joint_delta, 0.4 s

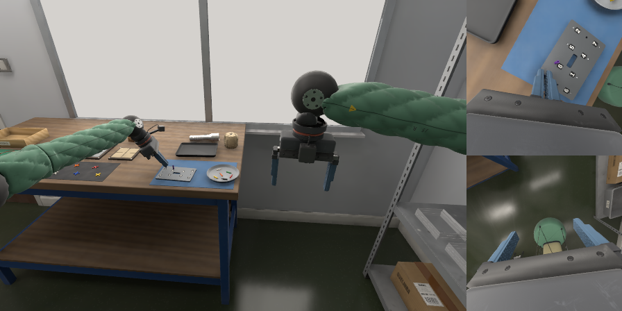R joints 96 36 -81 118 -81 99 -98, 639 -49 230, 0 0 -100, 0 -100 0, 110. L joints 79 51 -82 63 110 -71 -61, 980 485 30, 19 -46 -87, -92 -39 0, 4. Torso joints 616. Camera 154 21 551, 87 17 -47, 19 -98 0

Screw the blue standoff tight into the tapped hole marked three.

L520382500281524250034496
